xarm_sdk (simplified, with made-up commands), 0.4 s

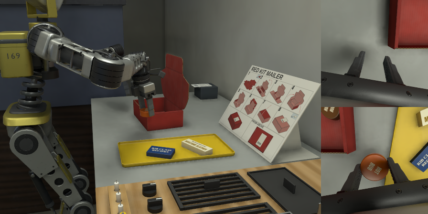R 402 -201 116, 17 4 -98, 24 -97 0, 56. L 401 176 114, 23 -4 -97, -21 -98 -1, 42. Base. Camera 106 -1294 465, 29 91 -28, 95 -31 -1
right.set_servo_cartesian([401.9, -201.4, 116.1, -179.8, -10.0, 13.8])
right.set_gripper_position(435)
left.set_servo_cartesian([401.0, 175.7, 113.7, -179.7, -13.3, -12.1])
left.set_gripper_position(324)
base.move(0.0, 0.0, 0.0)

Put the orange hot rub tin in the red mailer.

right.set_servo_cartesian([454.3, -106.2, 114.7, -179.7, -10.4, 3.9])
right.set_gripper_position(405)
left.set_servo_cartesian([401.2, 175.7, 113.8, -179.7, -13.3, -12.1])
